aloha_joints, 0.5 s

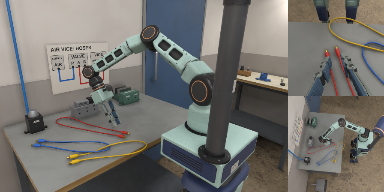R joints 11 61 43 79 -35 86 16, 475 91 79, -46 -17 -87, -35 93 1, 29. Torso joints 425. Base. Camera -303 623 540, 69 -65 -32, -68 -73 1
[0.201, 1.071, 0.743, 1.374, -0.609, 1.493, 0.286, 0.21, 0.425, 0.000, 0.000, 0.000]

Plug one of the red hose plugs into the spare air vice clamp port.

[0.163, 1.107, 0.757, 1.339, -0.666, 1.496, 0.246, 0.21, 0.424, 0.000, 0.000, 0.000]
